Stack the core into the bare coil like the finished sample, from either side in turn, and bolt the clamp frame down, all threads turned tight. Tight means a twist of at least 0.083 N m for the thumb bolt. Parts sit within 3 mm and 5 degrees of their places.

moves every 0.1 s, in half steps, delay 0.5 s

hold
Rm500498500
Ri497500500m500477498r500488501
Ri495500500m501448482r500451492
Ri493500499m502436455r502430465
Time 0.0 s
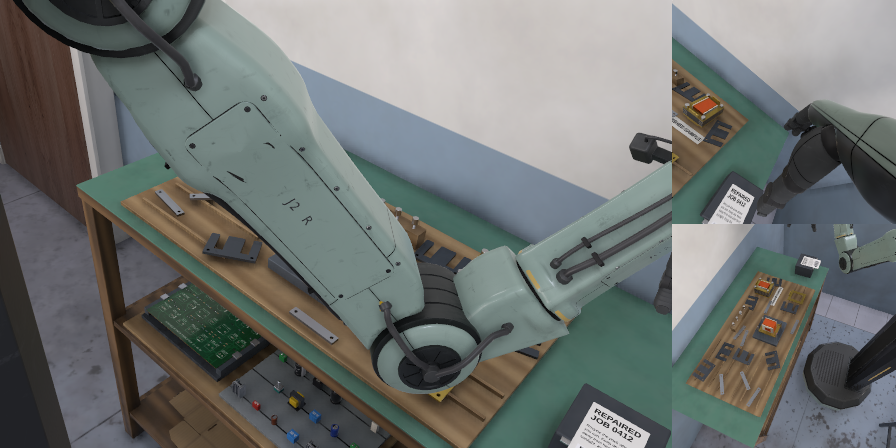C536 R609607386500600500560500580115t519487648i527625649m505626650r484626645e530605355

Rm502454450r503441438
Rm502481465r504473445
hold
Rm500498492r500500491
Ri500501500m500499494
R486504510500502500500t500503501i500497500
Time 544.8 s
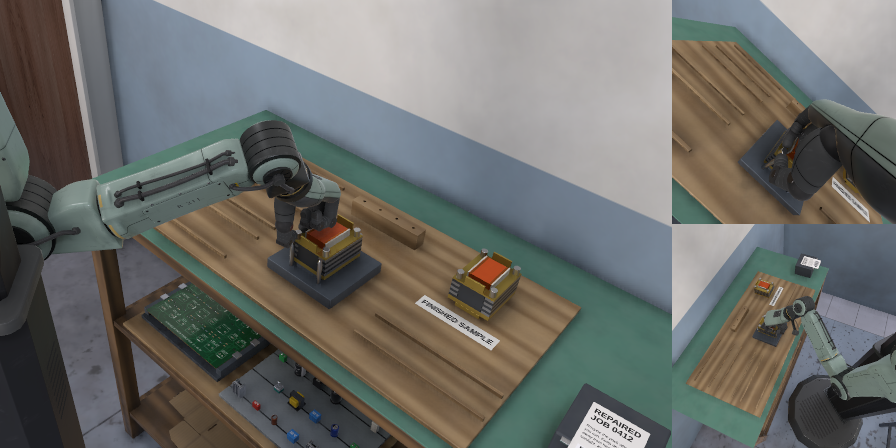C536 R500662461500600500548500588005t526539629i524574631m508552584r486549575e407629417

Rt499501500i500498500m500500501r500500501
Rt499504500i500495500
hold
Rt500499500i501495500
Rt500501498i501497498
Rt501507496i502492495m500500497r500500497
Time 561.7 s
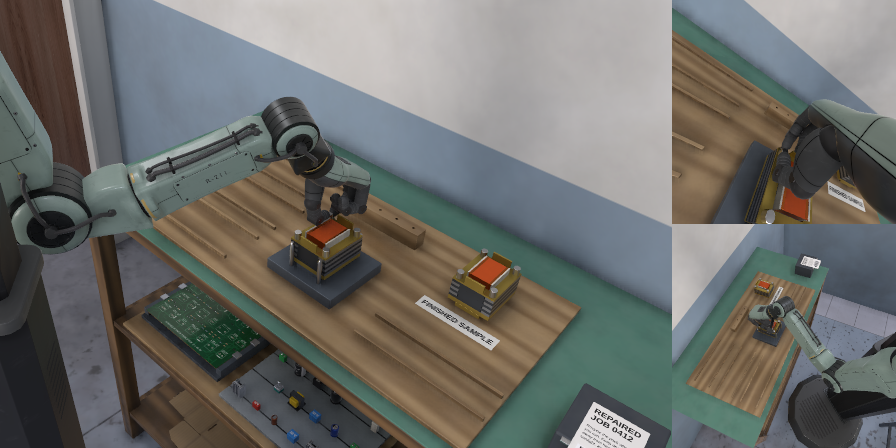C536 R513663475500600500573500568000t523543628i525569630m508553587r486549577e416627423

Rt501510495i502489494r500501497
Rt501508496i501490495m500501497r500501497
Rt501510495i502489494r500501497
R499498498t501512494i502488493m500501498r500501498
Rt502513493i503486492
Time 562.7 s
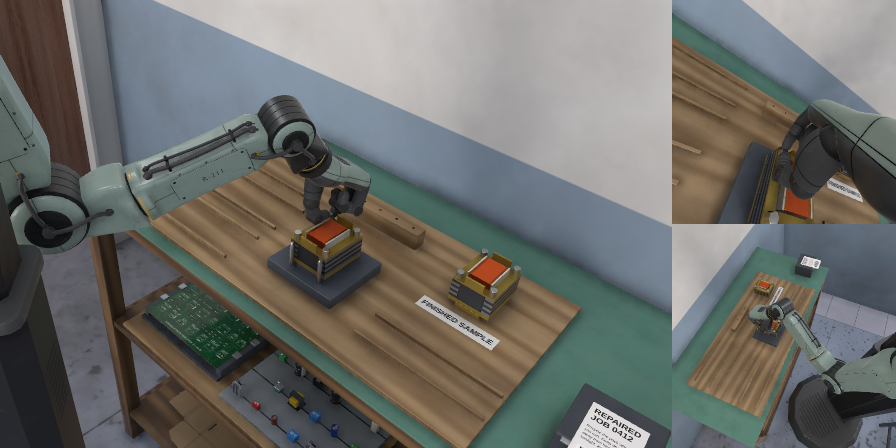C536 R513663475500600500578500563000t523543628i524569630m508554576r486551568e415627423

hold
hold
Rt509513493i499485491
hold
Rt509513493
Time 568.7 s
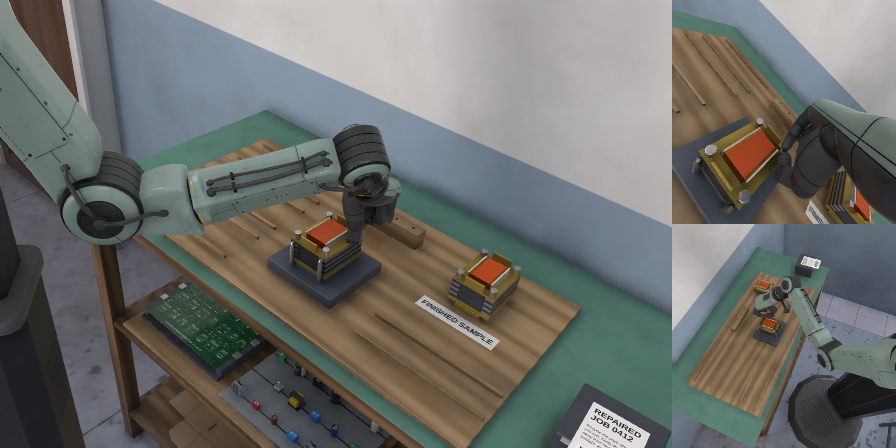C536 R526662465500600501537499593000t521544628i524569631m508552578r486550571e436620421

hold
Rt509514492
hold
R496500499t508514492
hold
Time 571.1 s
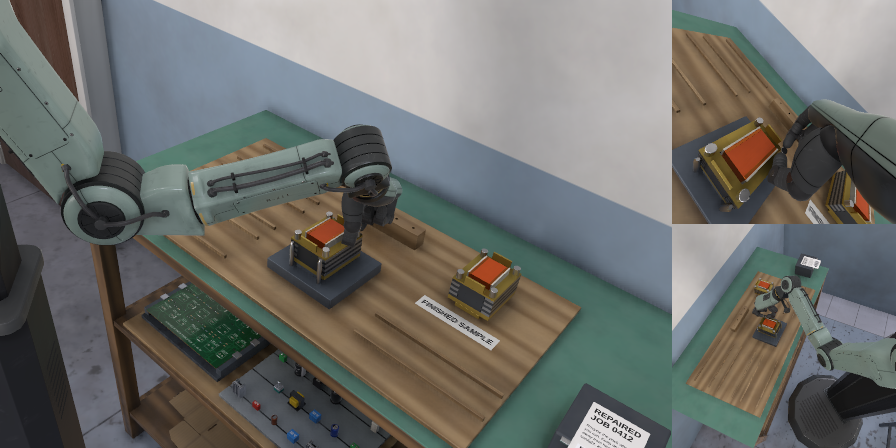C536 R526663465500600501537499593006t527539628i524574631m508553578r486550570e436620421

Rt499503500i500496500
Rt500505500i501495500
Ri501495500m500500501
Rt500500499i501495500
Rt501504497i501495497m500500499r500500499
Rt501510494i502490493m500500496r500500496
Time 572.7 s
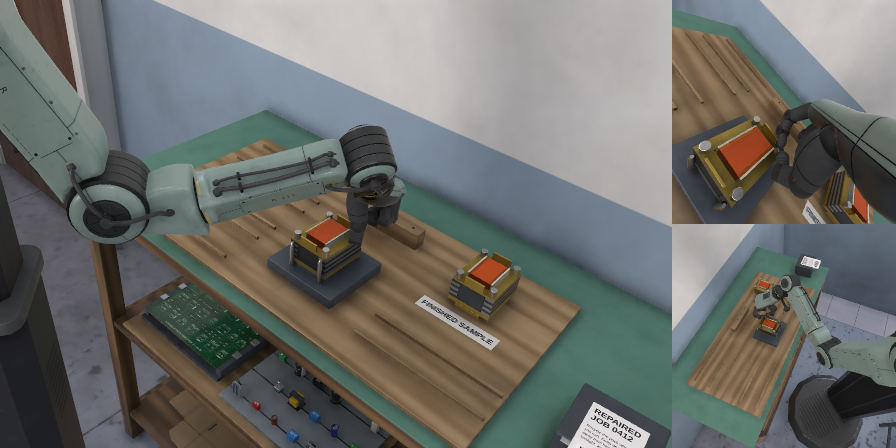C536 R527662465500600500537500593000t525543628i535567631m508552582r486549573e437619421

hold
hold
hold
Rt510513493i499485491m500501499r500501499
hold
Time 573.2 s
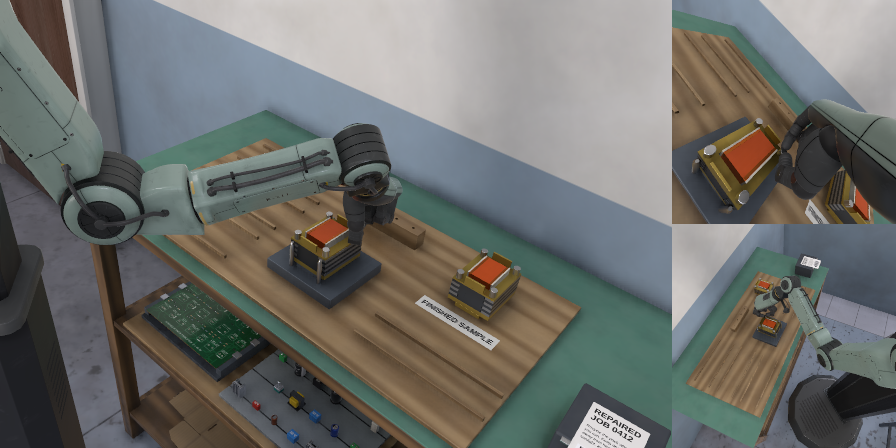C536 R526662465500600500538500593000t520544628i526569631m508553577r486551568e436620421

Rm500501500
Rt509514493
hold
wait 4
Rt511514493
hold
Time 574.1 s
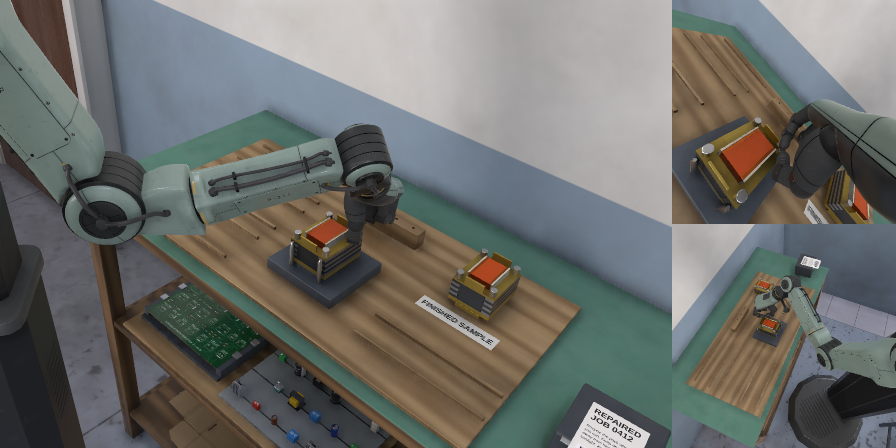C536 R526662465500600500537500593000t524544628i529568631m508554576r486552567e436620421

hold
Rt509514493
Rt508513493
hold
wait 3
Rt504507497i499492496
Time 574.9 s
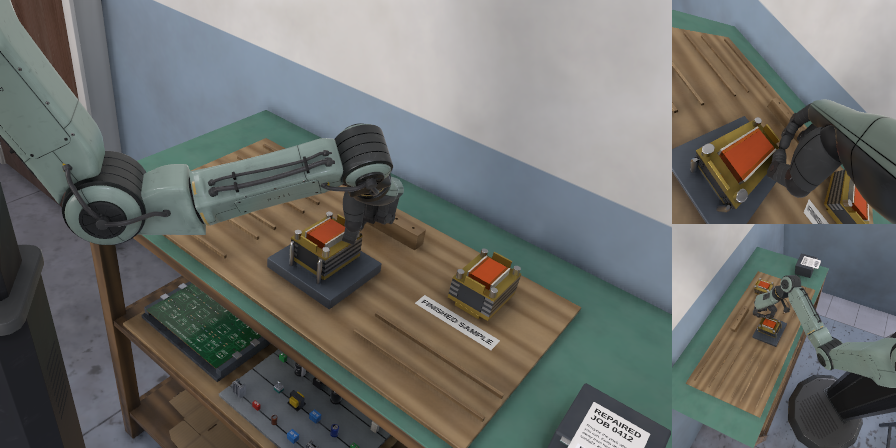C536 R526662465500600500537500593000t531543628i528569632m508554576r486552567e436620421

Rt500501500i500499500
Rt500499500i500501500
hold
Rt501498500i500501500
Rt501498500i500501500
Rt502495500i501504500
hold
Rt502496500
hold
R500498500i500499500
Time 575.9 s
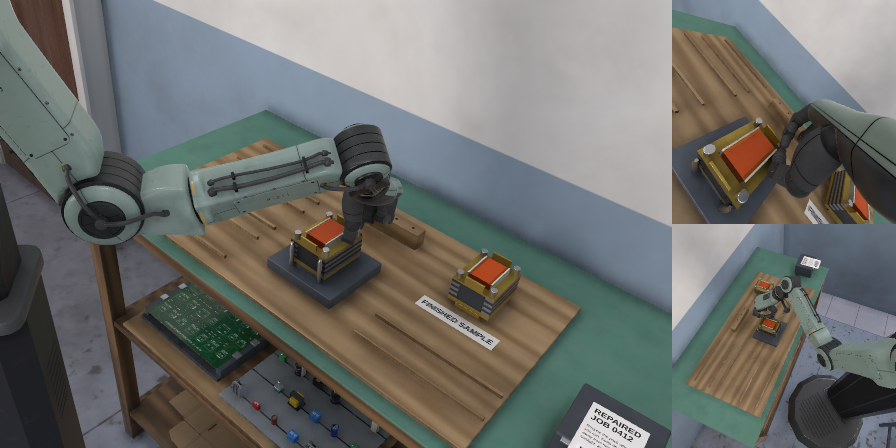C536 R526662465500600500537500593001t530542628i528570632m508554576r486552567e436620421

R500494500
R498484499
R497472497500502500500t500501500
R488468487500512500500t500502500
R473474470500526500500t496502500i498501499m500499504r500498504
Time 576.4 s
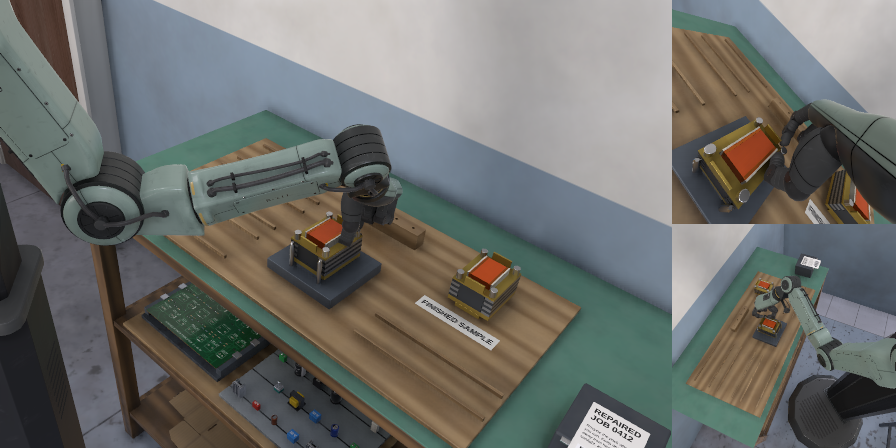C536 R526663465500600500538500593009t532537628i529574632m508554576r486552567e436620421

R459486455500538500500t493502500i497501499m500499507r500499506
R447494444500548500500t492501500i496501499m500500507r500499506
R450506447500544500500m500500507r500499507
R464518460498532501500i498500500m500499506r500499506
R482526478499520502500t499500501m500499505r500499505
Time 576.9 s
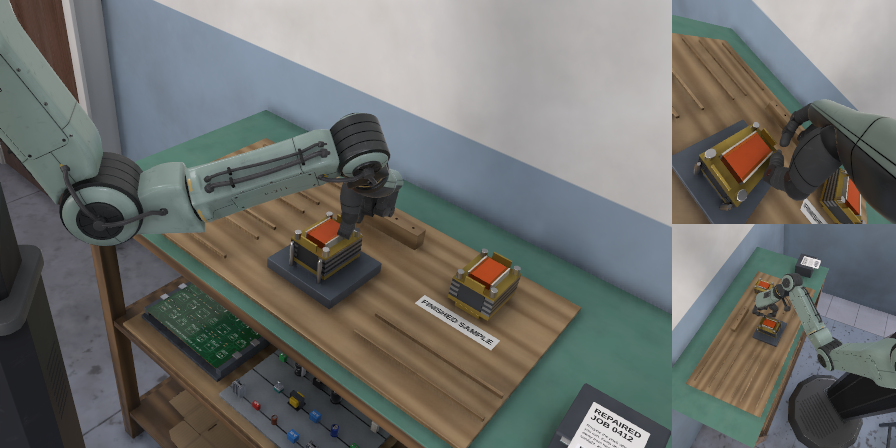C536 R525657463500600500541500591008t532537628i529573632m508554576r486552567e434621421

R493530491t499500501i499500500
R498526499t499500500m500500502
R500516500
R500508500
hold
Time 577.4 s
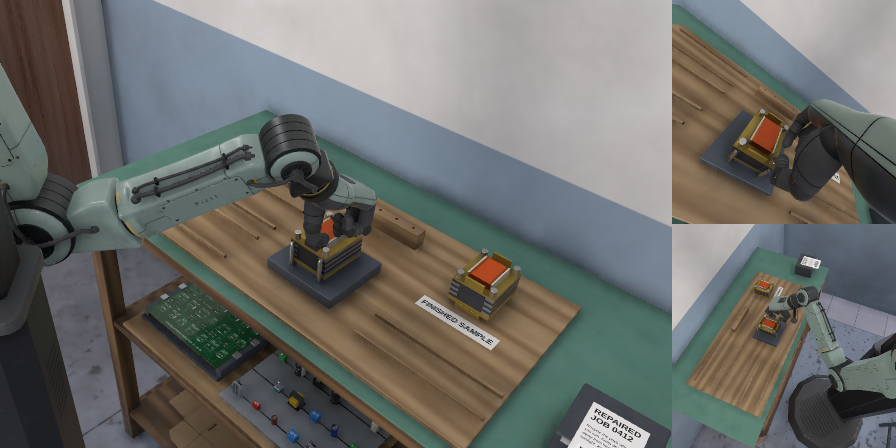C536 R513657451501600501572499570006t524539628i525574631m508553586r486549577e413628417

hold
hold
Rt499503500i500496500
Rt500504500i501495500
Rt500504500i501495500
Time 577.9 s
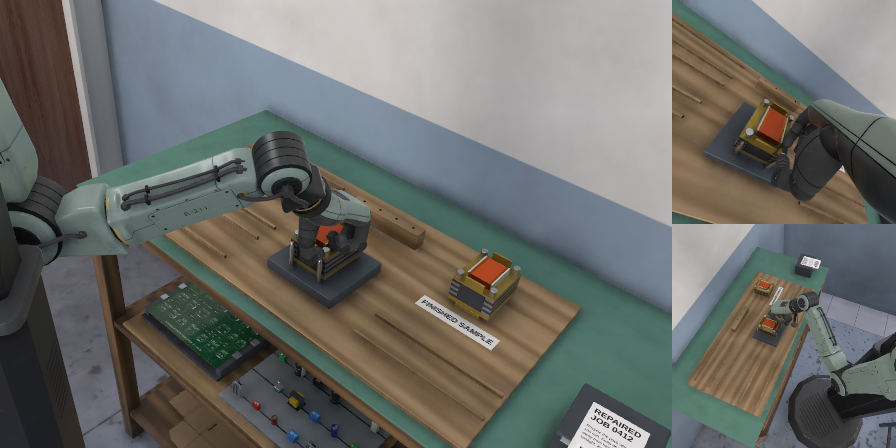C536 R512663449500600500574500567006t523539629i524574631m508552590r486549579e410628416

Rt500503500i500499500
Rt500498500i500499499
Rt501504498i501494497m500500498r500500499
Rt501510495i502488494m500499496r500500496
Rt502515492i503484491
R498498501500506500500t502513493m500500496r500500497
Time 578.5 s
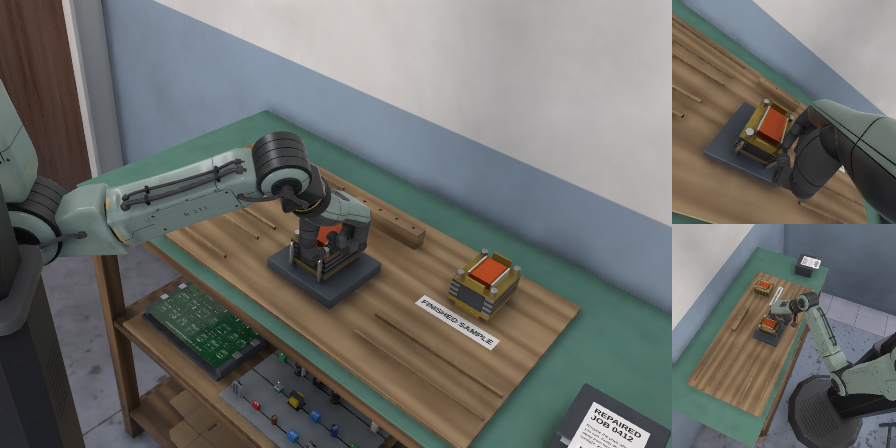C536 R512663450500600500574500567001t522542628i524571631m508552590r486549579e410628416

R499498498500512500500t502514493i503485492m500500496r500500497
R499498498499512498500m500500496r500500497
Rm500500496r500501497
Ri503485491m500500496r500501497
hold
Rm500501497r500501497
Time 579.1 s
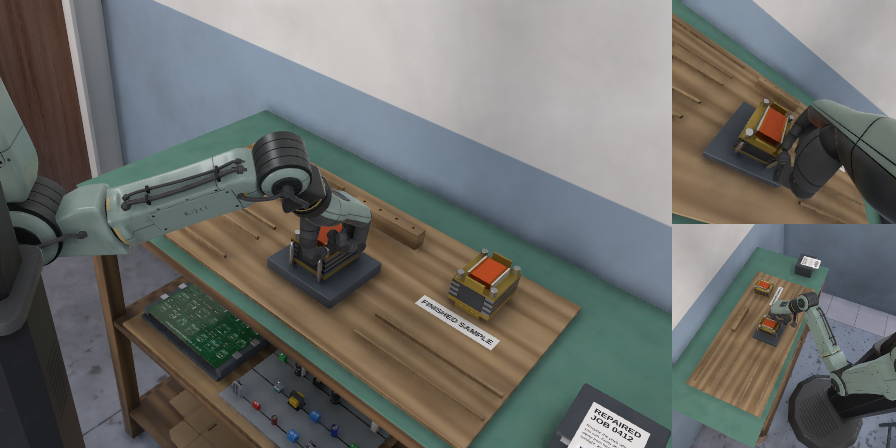C536 R512663450500600500574500567000t522544628i524569630m508552586r486549576e410628416

hold
hold
Rm500501498r500501498
hold
hold
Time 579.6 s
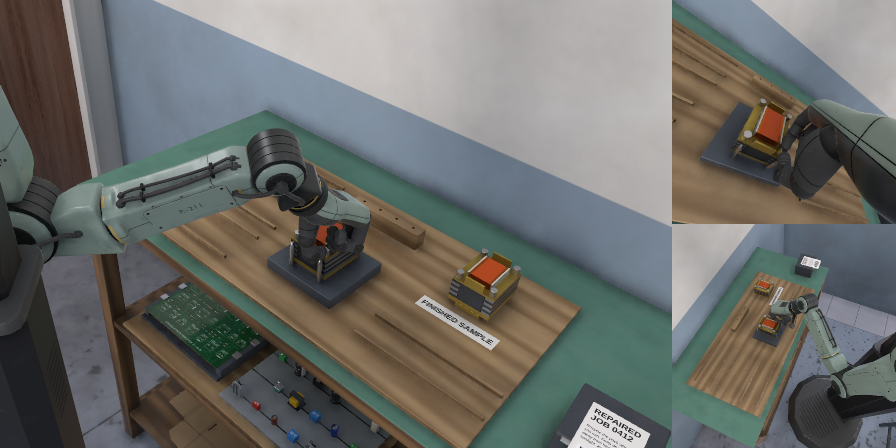C536 R512663449500600500579500562000t522544628i526569631m508552579r486550571e409628416

Rt510513493
hold
hold
Rt508513493
Rt507513493
hold
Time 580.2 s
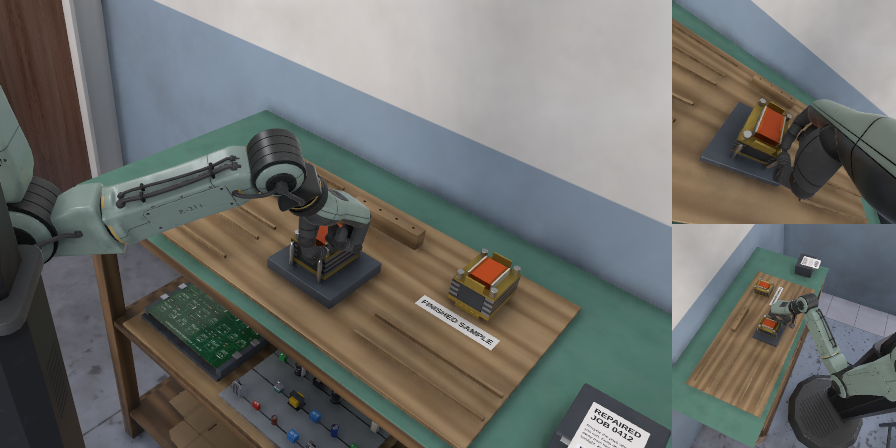C536 R512663449500600500579500562000t523544628i526569631m508554576r486552567e409628416

hold
hold
hold
Rt505507497i501492496
Rt499500500i500499500
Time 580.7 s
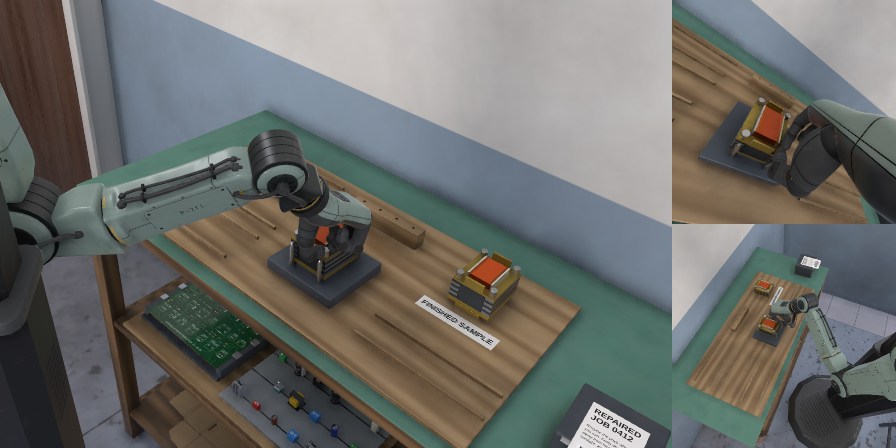C536 R512663449500600500579500562000t530543628i526568631m508554576r486552567e409628416

Rt499499500i500501500
hold
Rt500499500i500501499
Rt500498500
Rt500494501i500505499m500500501r500500501
Rt496490500i498510499m500499506r500498506
R500500500t494490500i497513500m500498509r500497508
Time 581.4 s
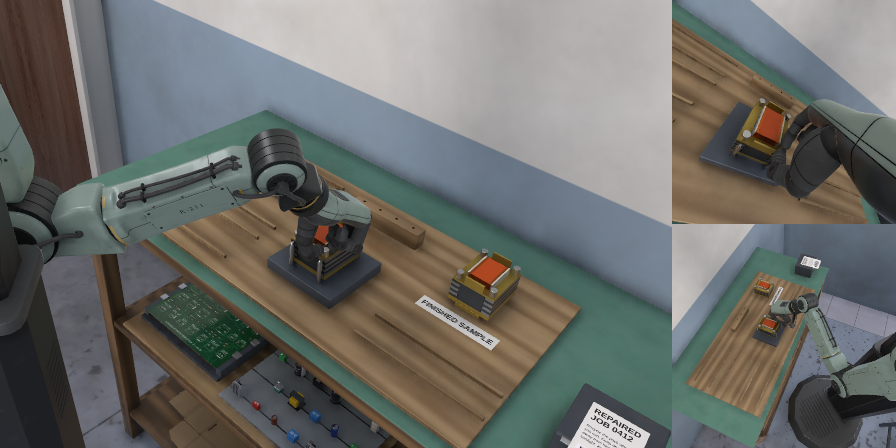C536 R512662449500600500579500562000t531542628i526569632m508554576r486552567e409628416

Rt494492499i497511500m500498509r500497508
Rt495491502i498510500m500500507r500499506
Rt497490504i499507501m500501505r500500504
Rt498494503r500500503
Rt499497500i499502501
hold
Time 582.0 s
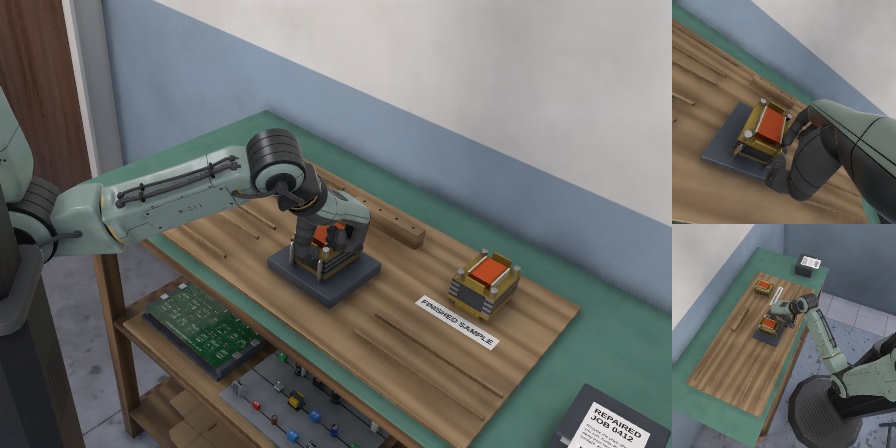C536 R512663449500600500579500562015t527533628i524580630m508552581r486549572e409628416

hold
R500498500
R500494500
R499480498
R498464499
R494444493501500502500
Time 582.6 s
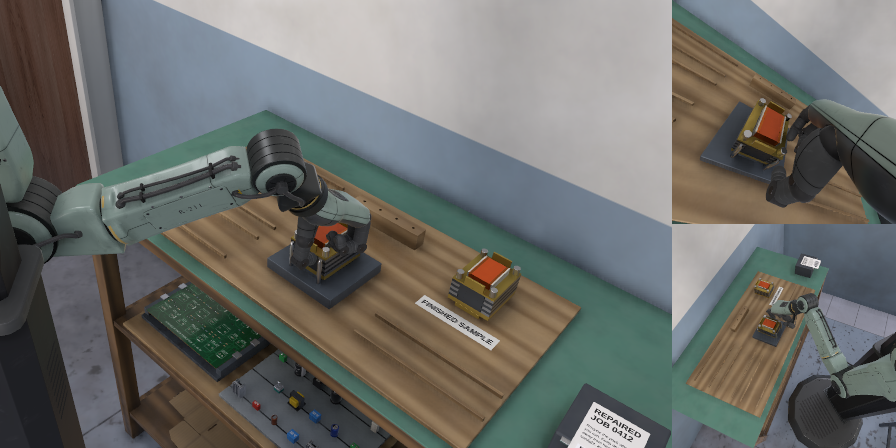C536 R512663449500600500579500562031t522522630i521591632m508553589r486548579e409628416

R489422489
R485408483
R482402478
R484416480
R490440486
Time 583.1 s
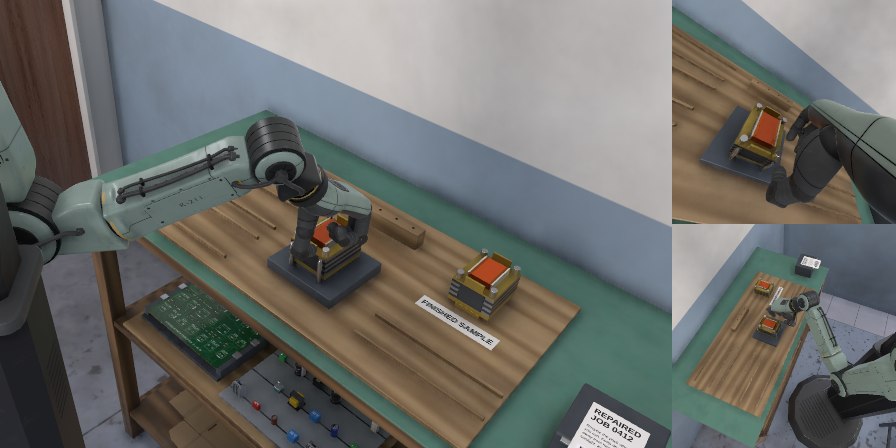C536 R512657449500600500579500562031t522521630i521591632m508553589r486548580e410628417

R494466493
hold
hold
hold
hold
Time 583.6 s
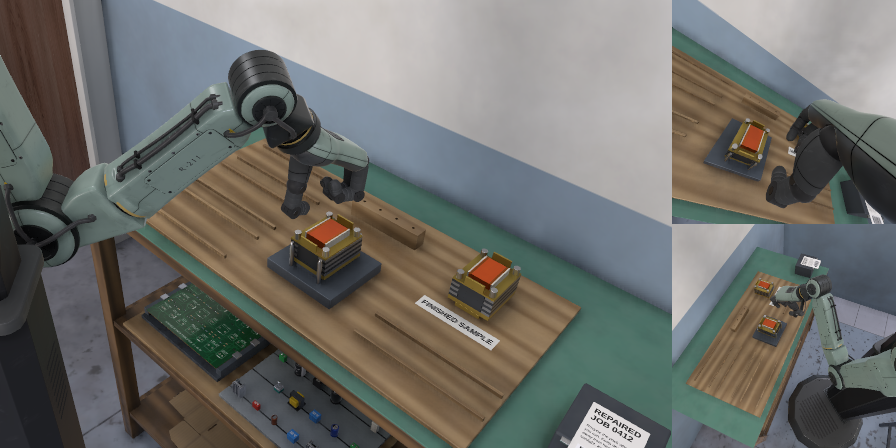C536 R507633444501600501579499562031t522521630i521591632m508553589r486548580e416627416

hold
hold
hold
hold
hold
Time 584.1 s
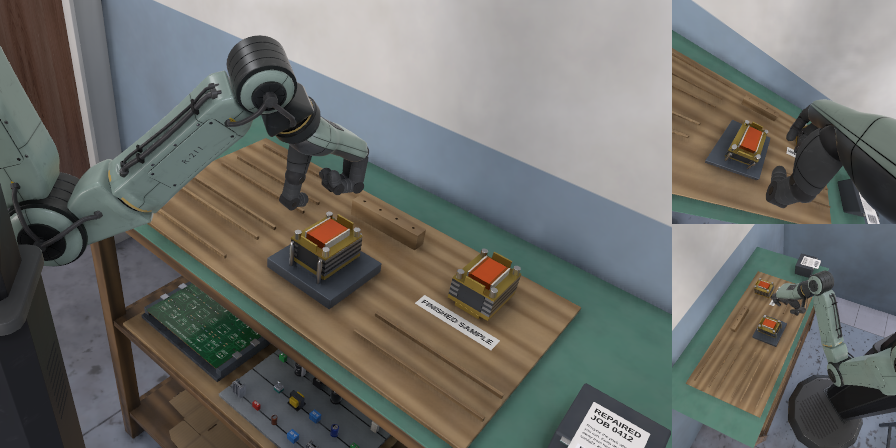C536 R507630444500600500579500562031t522521630i521591632m508553589r486548580e419626416

hold
hold
hold
hold
hold
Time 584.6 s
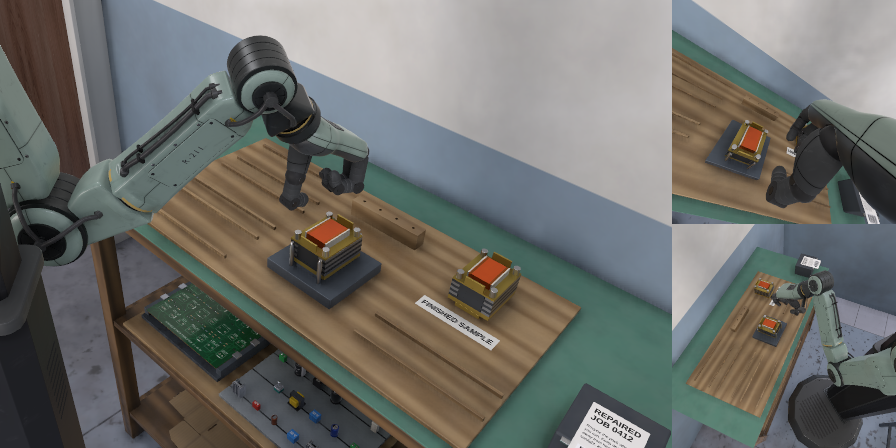C536 R507630444500600500579500562031t522521630i521591632m508553589r486548580e419626416

done
